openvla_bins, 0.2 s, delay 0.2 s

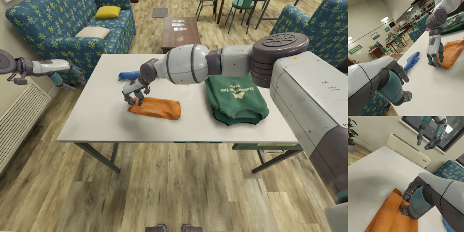R -218 -76 789, -2 58 82, -99 -15 8, 17, tips 22 38 153, 30 77 154, 6 75 155. L -468 -150 665, 11 45 89, -56 76 -32, 30, tips 21 -33 153, 30 -83 155, 6 -83 155. Base. Head 0 55. Camera 1423, 0 -57 -82

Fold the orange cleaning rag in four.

130 127 128 128 128 128 9 129 130 128 128 125 128 128 125 128 128 128 128 128 128 128 65 128 128 128 128 128 128 128 128 128 128 128 128 128 128
